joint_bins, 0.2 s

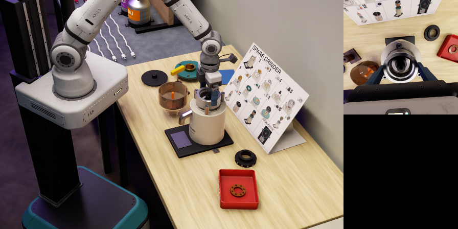R joints -32 32 111 0 37 -24, 484 262 207, 1 0 -100, 82 -57 0, 89. Torso joints 574. Base. Camera 1201 -1017 1343, -43 63 -64, 82 57 0

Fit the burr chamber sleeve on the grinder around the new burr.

128 130 127 128 127 128 184 128 128 128 128
